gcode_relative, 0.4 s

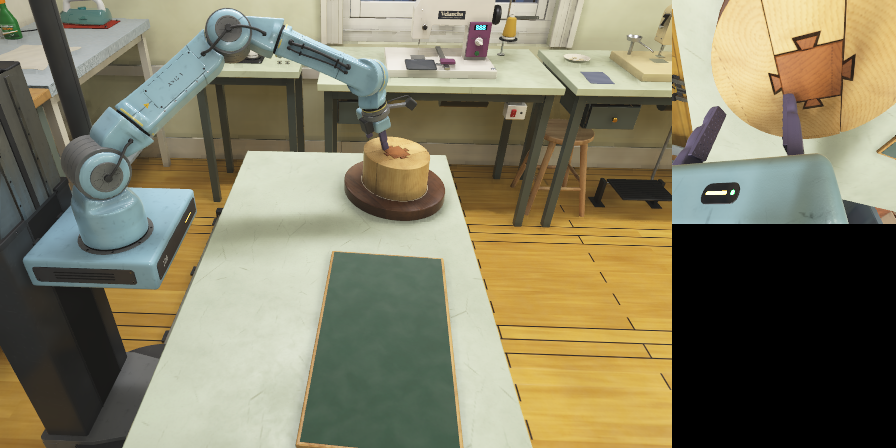R 686 267 984, 26 15 -95, 49 -87 0, 72. Base. Camera 619 -940 1558, -4 82 -57, 100 5 0

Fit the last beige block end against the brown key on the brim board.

G91 G1 X-2.0 Y-0.6 Z17.0 A0.0 B0.0 C0.0 S72.0
